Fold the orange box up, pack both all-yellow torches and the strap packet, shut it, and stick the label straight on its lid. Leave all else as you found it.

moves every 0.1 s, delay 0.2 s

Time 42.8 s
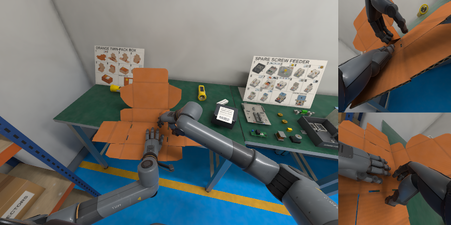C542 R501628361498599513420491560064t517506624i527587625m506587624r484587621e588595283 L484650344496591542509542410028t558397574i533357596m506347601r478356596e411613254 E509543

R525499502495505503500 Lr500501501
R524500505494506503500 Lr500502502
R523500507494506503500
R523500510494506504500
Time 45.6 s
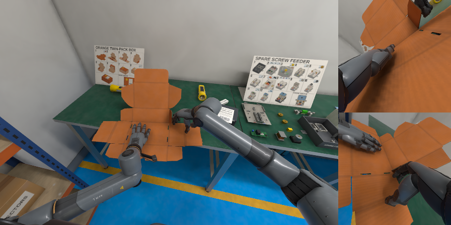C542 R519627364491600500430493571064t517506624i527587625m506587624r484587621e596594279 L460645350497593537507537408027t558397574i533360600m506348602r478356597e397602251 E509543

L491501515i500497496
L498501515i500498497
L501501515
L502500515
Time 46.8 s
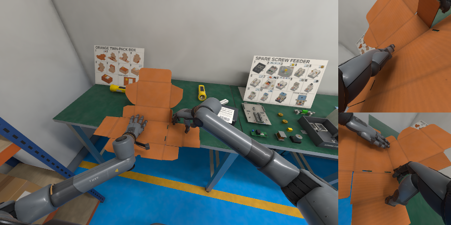C542 R519628365491600500430494571064t517506624i527587625m506587624r484587621e596594279 L462639360497593537506537407027t558397574i533359599m506347601r478356597e397601259 E509543

L536467482498489500500e533523519
L538467482498488500500e540523524
L537468482498489500500e545520527
L525478487498493500500e532512519
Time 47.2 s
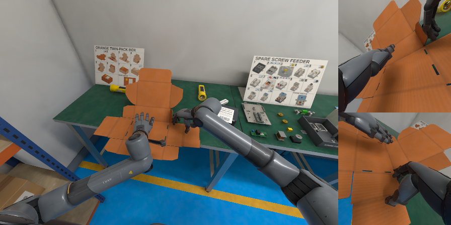C542 R519628364491600500430494571064t517506624i527587625m506587624r484587621e596594279 L478624351491594534523535409027t558397574i533359599m506347601r478356597e410610267 E509543

L510491495499497500500
hold
hold
hold
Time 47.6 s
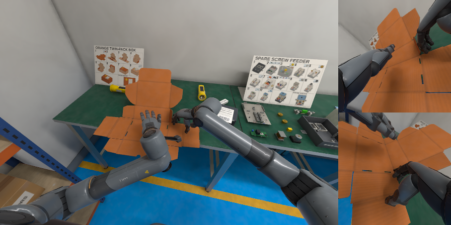C542 R519628364491600500430494571064t517506624i527587625m506587624r484587621e596594279 L483620349490594532528534410027t558397574i533359599m506347601r478356597e419613272 E509543

hold
Lt501501500i500498498
Lt516514509i499505505m500505505r500501501
Lt523541526i498517515m500516513r501508508
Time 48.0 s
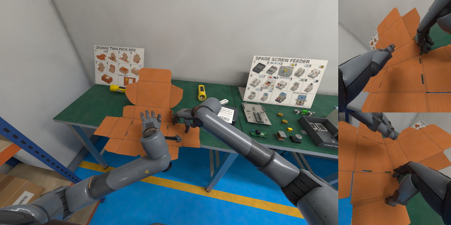C542 R519628364491600500430494571064t517506624i527587625m506587624r484587621e596594279 L483620349490594532527534410028t559398574i533359599m506347601r478356597e419613272 E509543

Lt506570542i497529522m500530519r502514513
Lt466589542i497529518m500531516r503528519
Lt441579525m500529510r503527516
Lt454550507m500518504
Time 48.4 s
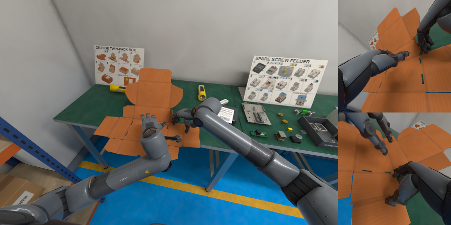C542 R519628364491600500430494571064t517506624i527587625m506587624r484587621e596594279 L483620349490594532527534410065t569462615i530386620m506375620r480371611e419613272 E509543

Lt476525497r501511504
Lt488509497
hold
hold
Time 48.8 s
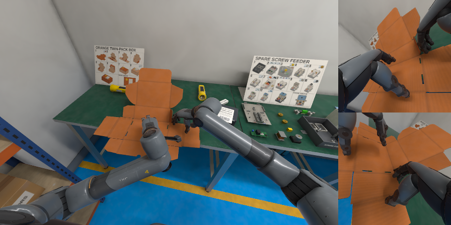C542 R519628364491600500430494571064t517506624i527587625m506587624r484587621e596594279 L483620349490594532527534410096t522512622i529398625m506393624r482392621e419613272 E509543

hold
hold
hold
hold
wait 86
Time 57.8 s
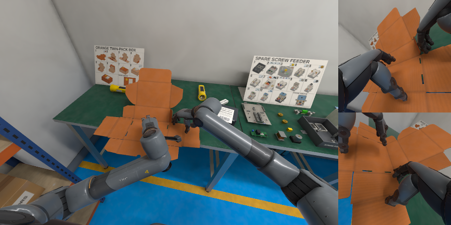C542 R519628364491600500430494571064t517506624i527587625m506587624r484587621e596594279 L483620349490594532527534410096t517513622i529396624m506393624r482393621e419613272 E509543

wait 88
L491500506496511502500t500491502i500502501m500503501r500503500
L482499513492523503500t500488502i499508501m500509501r501508500
L478498515490527503500i499511500m500513500r501512500
L478498515490527503500t500493501i499511500m500511500r501512500
L480498515491526504500t500495500i500503500m500504500r500505500e466468501
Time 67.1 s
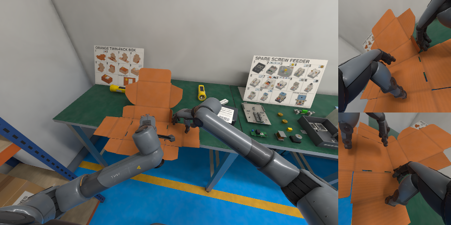C542 R519628364491600500430493571064t517506624i527587625m506587624r484587621e596594279 L478620352493596526506527404088t517504624i528401625m506398625r483399621e407606270 E509543

L481498514491526504500i500503500m500505500r500505500
L482498514492526504500t500497500
L483500513494527504500t500494501i500505500m500503500
L486502512498527504500t500499500i500501500m500501500
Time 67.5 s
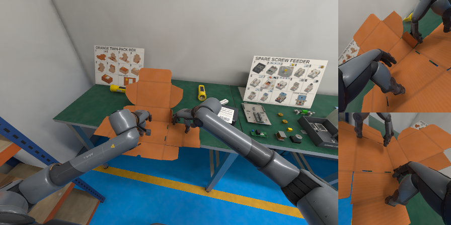C542 R519628364491600500430493571064t517506624i527587625m506587624r484587621e596594279 L468619359496599513462510408072t517497624i528410625m506409625r483409621e394592271 E509543

L490504511501527505500t500493500i500503500m500502500
L493506509503527505500t500502499i500499500m500501500
L494507508504527505500
L495508508504527505500
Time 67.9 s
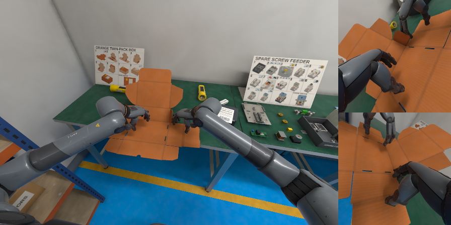C542 R519628364491600500430493571064t517506624i527587625m506587624r484587621e596594279 L464621363494599514431506428065t517493624i527412625m506410625r484410621e389582274 E509543

L496509508504527505500
L497510508503528503500
L498512508502528502500
L499514508501526501500
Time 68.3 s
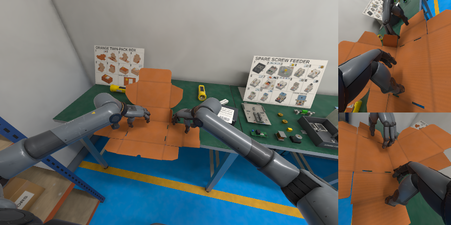C542 R519628364491600500430494571064t517506624i527587625m506587624r484587621e596594279 L461625368495597523406503467069t517496623i527411625m506410625r484410621e389576279 E509543

L500514507500523500500
L501514504500517500500
L501514502500510500500
L500513501500504500500
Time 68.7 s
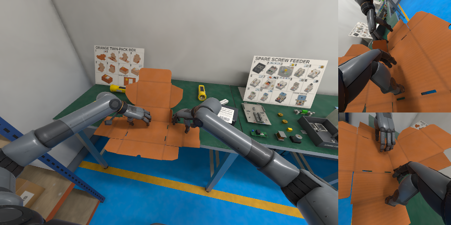C542 R519628364491600500430494571064t517506624i527587625m506587624r484587621e596594279 L461631371503597524400503500069t517496623i527411625m506410625r484410621e394579285 E509543

R501499496500501499500t500502500i500498500m500498500r500498500 L499515500i500499500
R501497478505507495500t500503500m500499500 L499516500
R499494459510512491500t500512500i500493500m500496500 Lt499499501i500498500
R486496451511512494500t500501500i500499500m500499500
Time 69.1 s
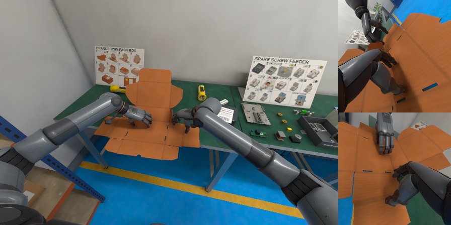C542 R519627361494600504433493574062t517507624i527585625m506586624r484586621e598595277 L462632372504597525400503504070t518498623i527412625m506410625r484410621e395580287 E509543

R472503453509510498500i500501500 Lt499498501
R464507455508509499500 L498516500499501500500i500497500
R462508456507508500500 Li500496500
R462509456507508500500 Lt498497500
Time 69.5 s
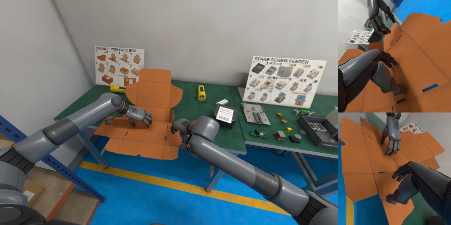C542 R512626342501598518444486582058t517510624i527584625m506585624r484586621e596606265 L461632372504597525400503504070t517498624i527412625m506410625r484410621e395580287 E509543

R463509457507508500500 Li500496500
R463509458508507500500e473519486
R465512461507507500500e473515487 Li500495500
R470517468506506500500e476512487
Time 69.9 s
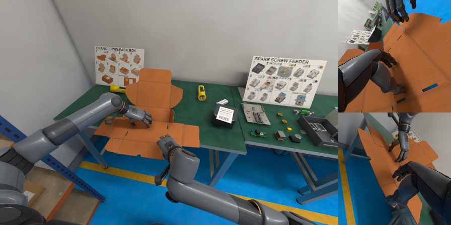C542 R496630322504596529454476586059t517509624i527585625m506585624r484585621e584616257 L461632372504597525400503504070t517497624i527411625m506410625r484410621e395580287 E509543

R475521476506504500500e482509488
R482528486506502500500e489506491 Lt499498500
R488532494504501500500e494504494 Lt500498500
R492532502503500500500e497502498
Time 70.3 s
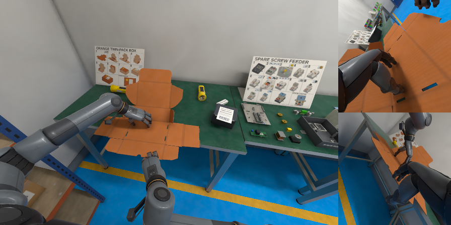C542 R483639308507591540461465585060t517509624i527585625m506585624r484585621e576620252 L461632372504597525400504504069t516496624i527411625m506410625r484410621e395580287 E509543

R495530509502500500500e498500501 Li500495499
R499527515 Lt501498500
R501523520
R502522522
